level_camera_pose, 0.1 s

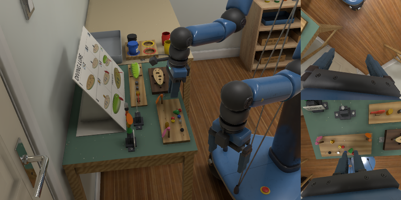R 51 695 930, -13 99 -3, -21 0 98, 20. L 187 682 590, 0 100 0, 65 0 -76, 94. Camera 814, -3 62 79, 100 5 0
R513674482487599497479500598020 L547671398500600500565500424094

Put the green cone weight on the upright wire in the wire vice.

R520683485497600499475500597020
